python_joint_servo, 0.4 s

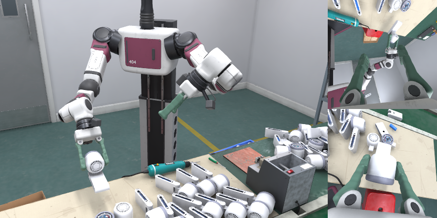R joints 50 -1 47 -148 54 -40, 638 41 152, 53 51 -68, 71 -70 3, 59. L joints 55 47 53 -102 110 90, 538 269 339, 12 -62 -77, 98 -3 18, 74. Torso joints 761. Camera 1345 525 710, -87 -30 -40, -32 95 1
right.servo_j([0.875, -0.018, 0.813, -2.590, 0.945, -0.696])
right.gripper.move(0.059)
left.servo_j([0.965, 0.824, 0.923, -1.778, 1.917, 1.565])
left.gripper.move(0.074)
torso.move(0.761)

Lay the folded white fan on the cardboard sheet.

right.servo_j([0.802, -0.013, 0.661, -2.562, 0.694, -0.713])
right.gripper.move(0.050)
left.servo_j([0.964, 0.826, 0.924, -1.776, 1.917, 1.566])
